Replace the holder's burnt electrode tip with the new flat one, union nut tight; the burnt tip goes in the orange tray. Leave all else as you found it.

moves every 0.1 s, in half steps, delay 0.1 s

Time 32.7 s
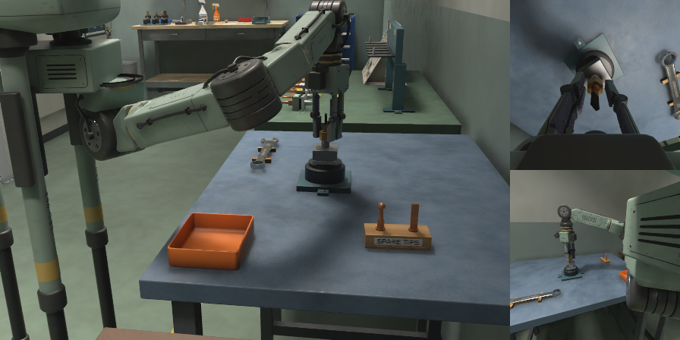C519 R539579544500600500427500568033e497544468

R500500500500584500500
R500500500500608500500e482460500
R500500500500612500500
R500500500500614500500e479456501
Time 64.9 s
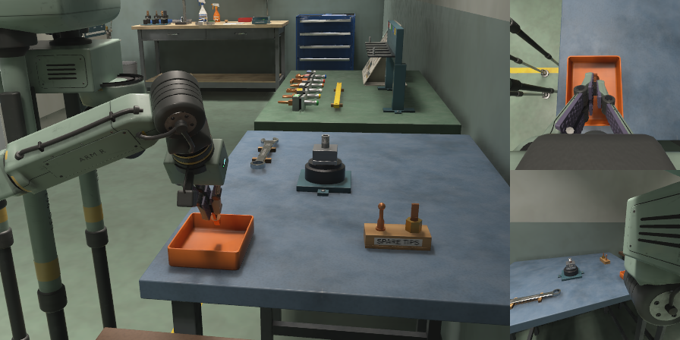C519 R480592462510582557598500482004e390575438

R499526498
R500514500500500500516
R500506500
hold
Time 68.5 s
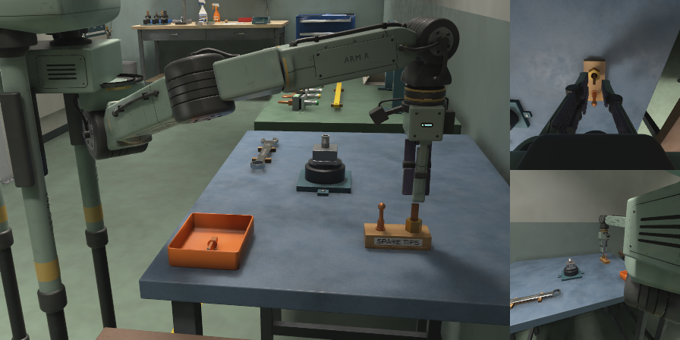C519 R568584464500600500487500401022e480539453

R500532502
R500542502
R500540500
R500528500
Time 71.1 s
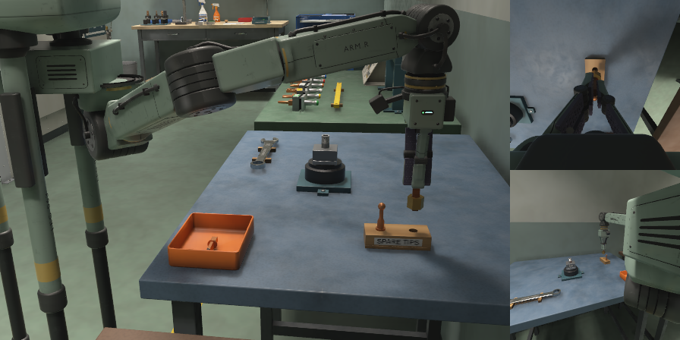C519 R568575465500600500488500401004e480534456

R469468583500454502500e489478503
R465480594501448502500e491486502
R464486598502446500500e496492501
R463488602502444500500e499494504
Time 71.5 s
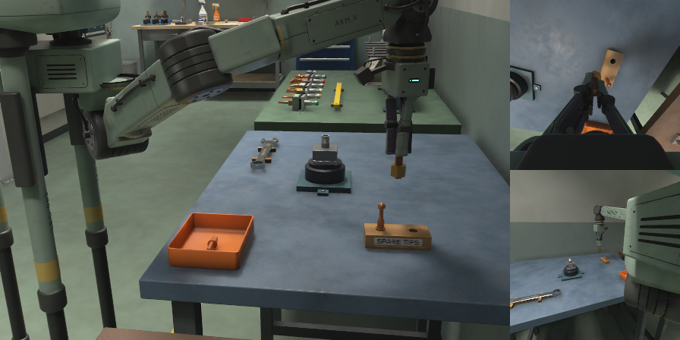C519 R561569482500600499521499402004e477530456

R465486603500444500500e508492510
R464486604500442502500e513494514
R463486600501444502500e517496516
R463488600502444500500e520498519
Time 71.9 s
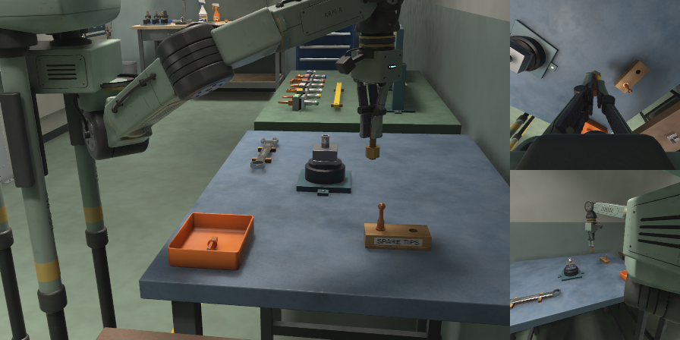C519 R554566503500600499557499418004e479529459

R464488598502444500500e523498522
R463486600502444500500e528498528
R463486600501444502500e533498533
R465488603500444500500e536498538
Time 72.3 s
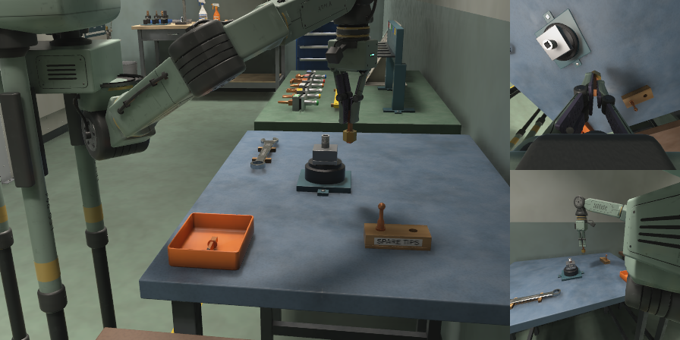C519 R546564523500600500585500447004e485528464

R466492595500448500500e536500540
R468498587500454500500e532502537
R480512557502470500500e523508522
R489522528502484500500
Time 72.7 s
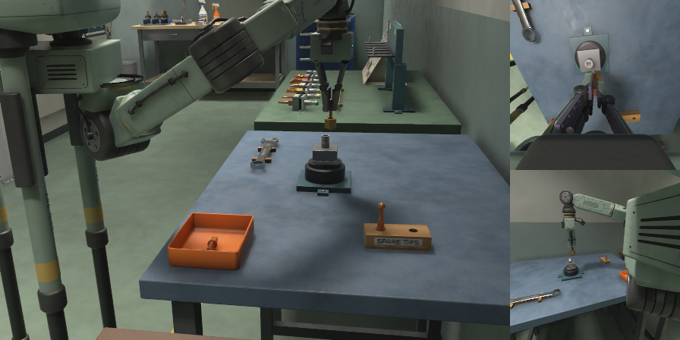C519 R540562542500600499598499479004e491528471

R496520507
hold
hold
hold
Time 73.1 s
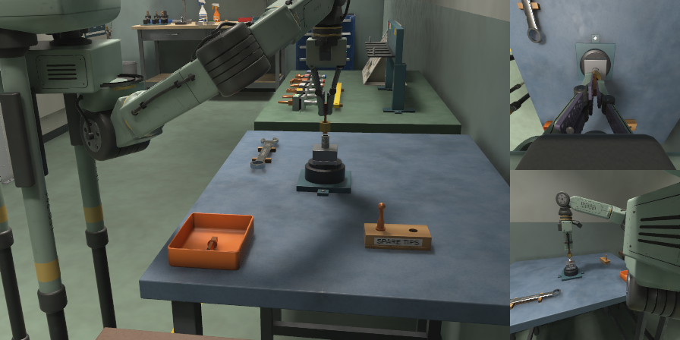C519 R539566544500600500599500483004e492530471

R502500499
R502504499
R500508500
R500510500
R500510500
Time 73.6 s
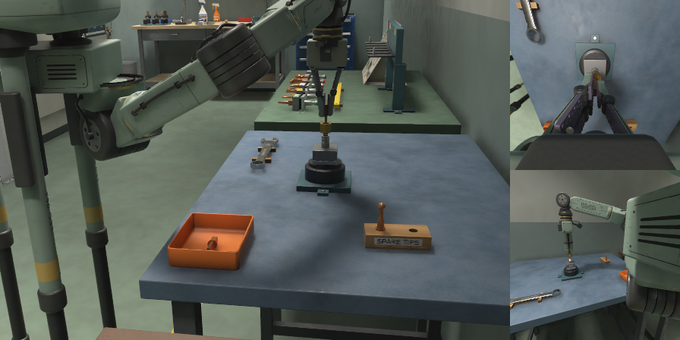C519 R539567544500600500599500483004e492531471

R500510500
R500510500
R500510500
R500510500
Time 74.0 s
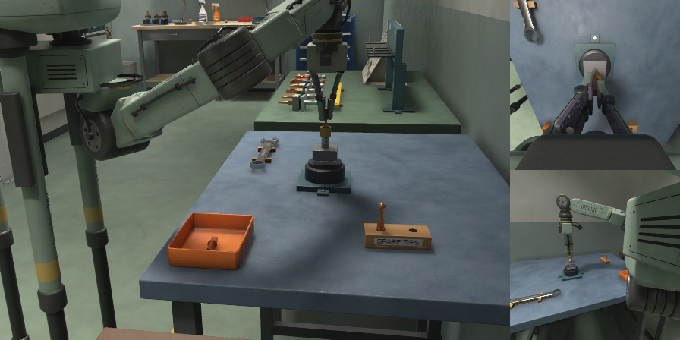C519 R539569544500600500599500483004e492532470

R500510500
R500508500
R500506500
R500504500500500500529
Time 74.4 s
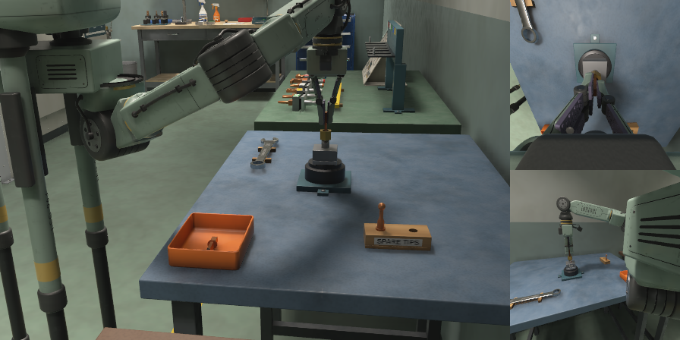C519 R539571544500600500599500483004e493533470

hold
hold
hold
hold
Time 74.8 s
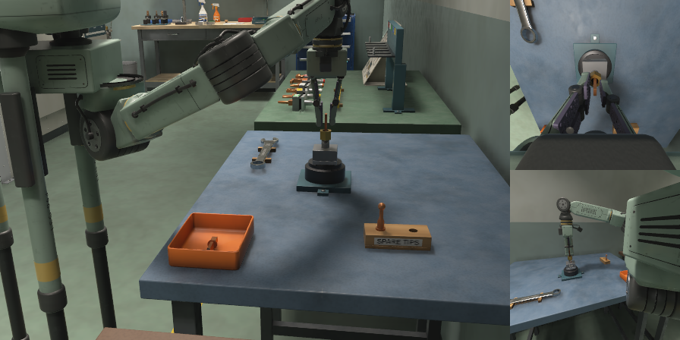C519 R539571544500600500599500483023e493533470

hold
hold
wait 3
R500514500500496500500
R500528500500494500500e499508494
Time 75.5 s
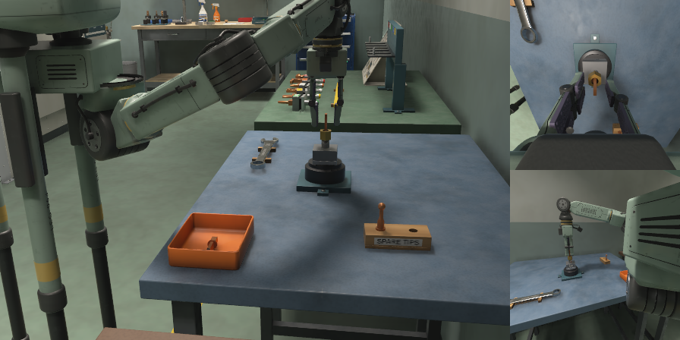C519 R539571544500600500599500483035e493533470

R500534498
R498530500500498500500
R498522500
R500514500
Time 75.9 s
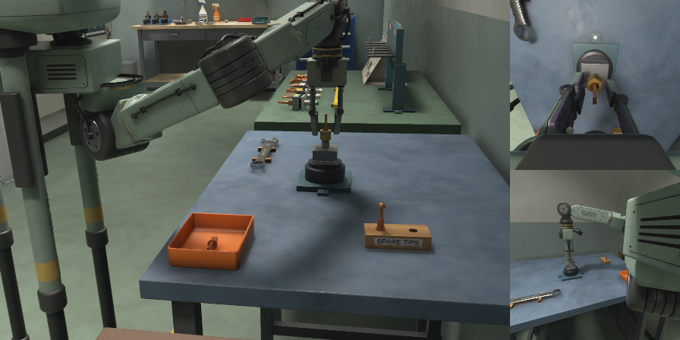C519 R539578544500600500599500486035e493536468

hold
hold
R500500500500500500465
hold
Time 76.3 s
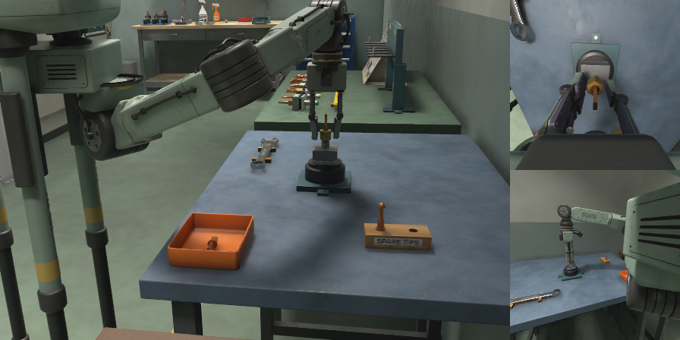C519 R539579544500600500599500486034e493536468

hold
hold
hold
hold
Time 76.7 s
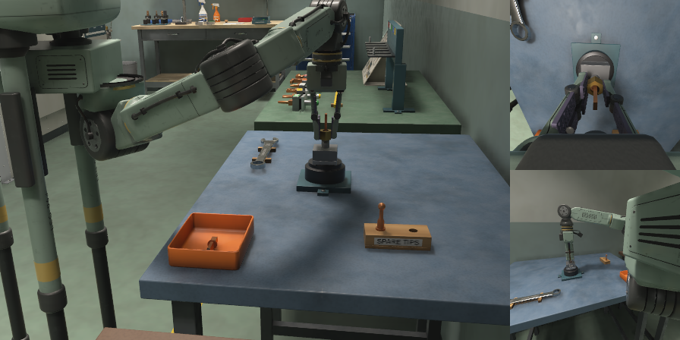C519 R539579544500600500599500486023e493536468

hold
hold
R500500500500542500500
R500500500500586500500
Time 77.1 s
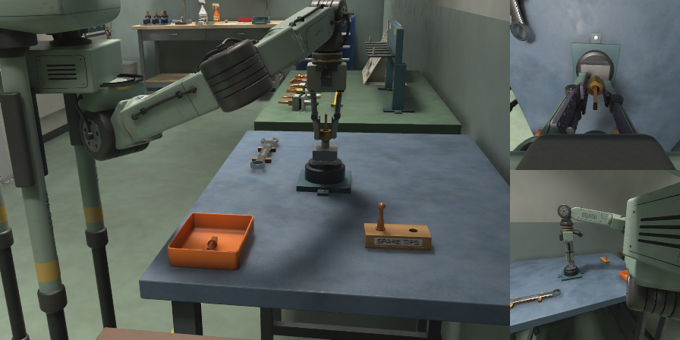C519 R539579544500600500597500477023e493536468

R500500500500608500500e493484502
R500500500500610500500e496490501
R500500500500610500500e502502500
R500500500500608500500e500500500
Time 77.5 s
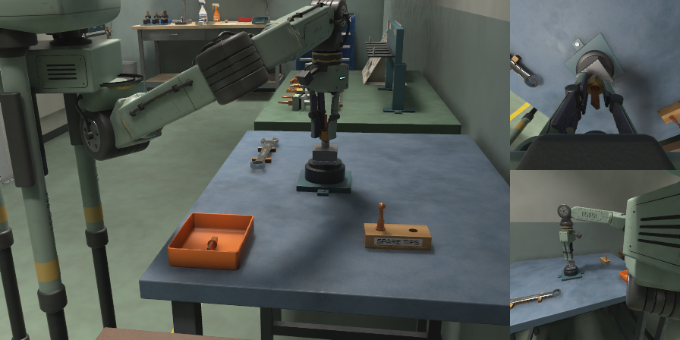C519 R539579544500600500554500416023e492533468

R500500500500610500500e502504500
R500500500500610500500e500498502
R500500500500610500500e504506501
R500500500500610500500
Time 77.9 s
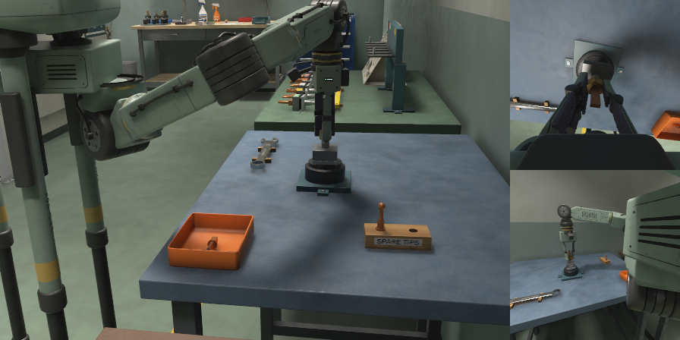C519 R539579544500600500479500402023e492534468

R500500500500608500500e500500500
R500500500500608500500
R500500500500610500500e504506501
R500500500500608500500
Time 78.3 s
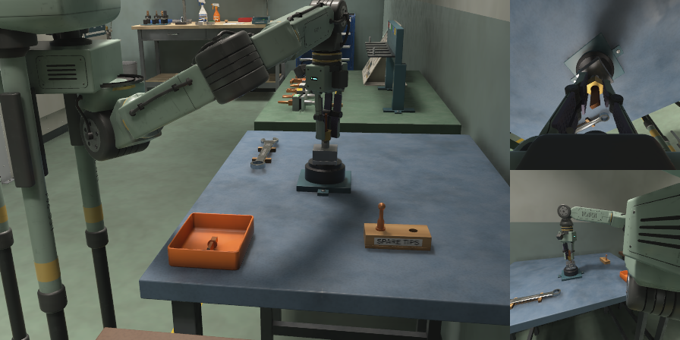C519 R539579544500600500417500444023e491533468

R500500500500610500500e496490501
R500500500500604500500e498496500
R500500500500576500500
R500500500500540500510
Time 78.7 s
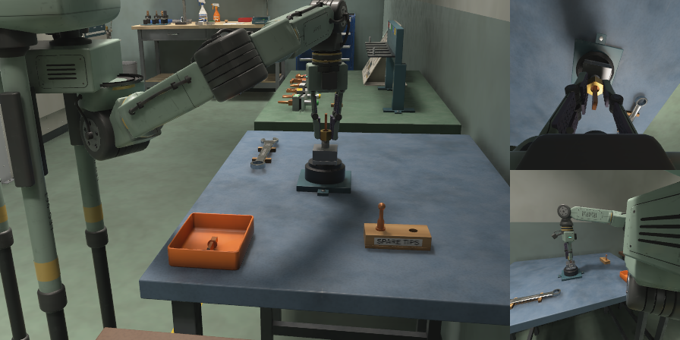C519 R539579544500600500400500509023e491532468

hold
hold
hold
R500500500500494500500
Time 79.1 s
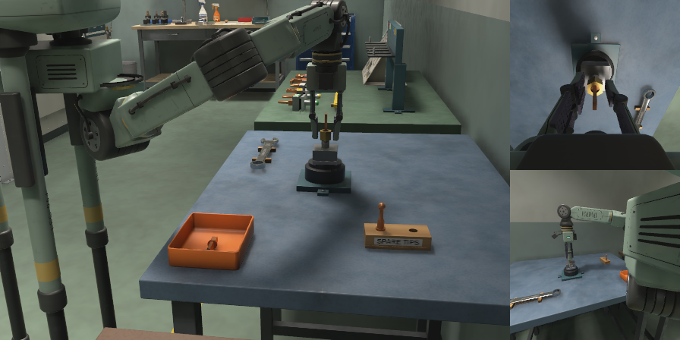C519 R539579544500600500401500515033e491532469

R500500500500456500500
R500500500500414500500
R500500500500392500500
R500500500500388500500e518538500
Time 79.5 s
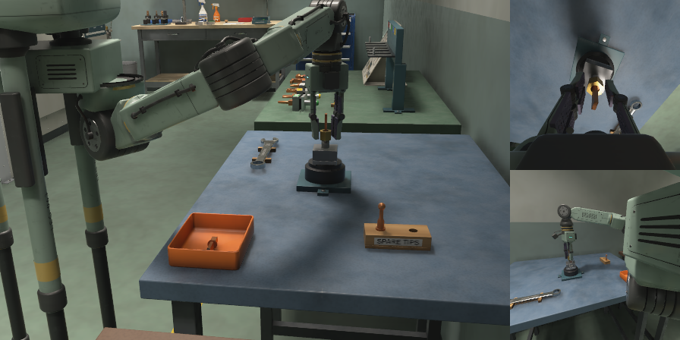C519 R539579544500600500406500466033e494538468

R500500500500388500500
R500500500500388500500e508514502
R500500500500386500500e502502500
R500500500498388500500e501500502
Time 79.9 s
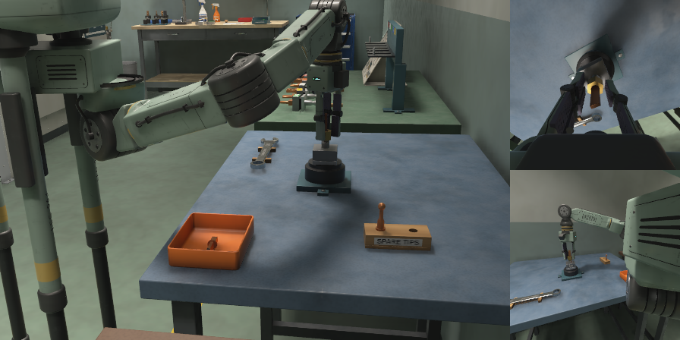C519 R539579544500600500458500409033e496542468

R500500500500388500500e500498502
R500502500500388500500e502504500
R500500498500388500500e498494500
R500500500500388500500e502502500
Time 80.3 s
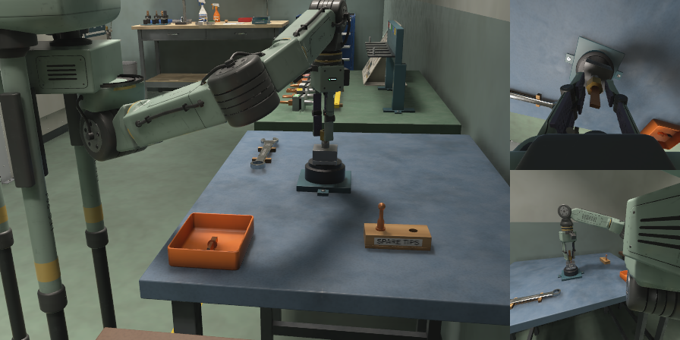C519 R539579544500600500536500407033e496542468

R500500500500390500500e500500500
R500500502500386500500e500500500
R500500500500386500500e502504500
R500500500500386500500e498496500
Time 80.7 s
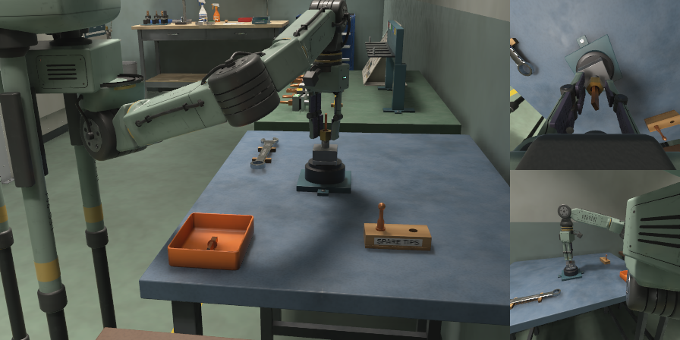C519 R539579544500600500592500460033e496542468

R500500500500388500500e502504500
R500500500500388500500e496494499
R500500500500388500500e500502500
R500500498500386500500e498496500
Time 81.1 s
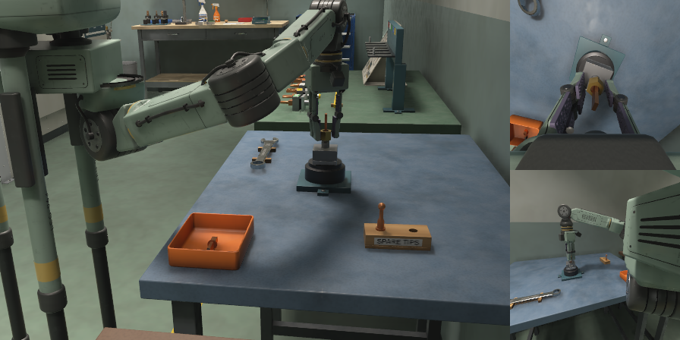C519 R539579544500600500593500538033e496542468

R500500500500388500500e500500500
R500500500500386500500e500504498
R500500500500388500500e498496500
R500500500500388500500e500504498
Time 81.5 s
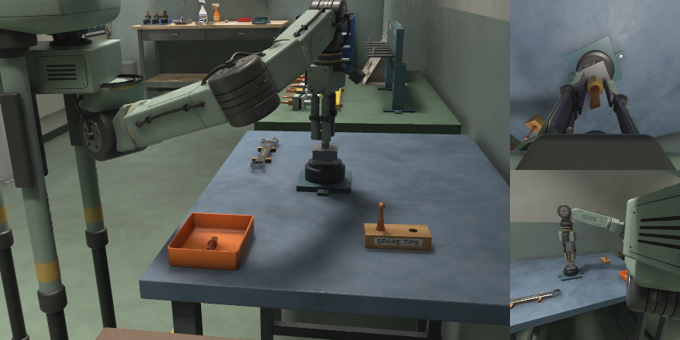C519 R539579544500600500538500592033e496542468

R500500500500386500500e498496500
R500500502502394500500e500504498
R500500500500426500500
R500500500500462500500
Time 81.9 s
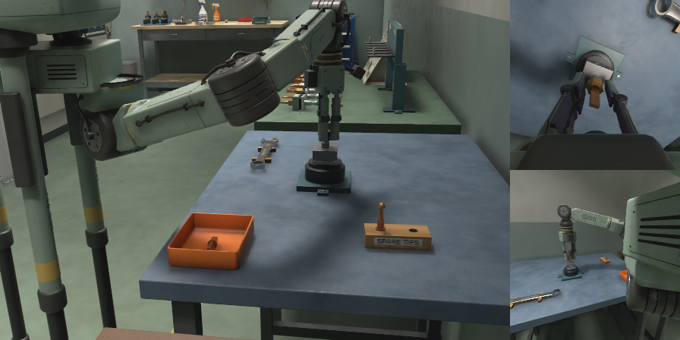C519 R539579544500600500470500595033e496543468

R500500500500486500500
hold
R500500500
R500500500500500500467
hold
R500500500
hold
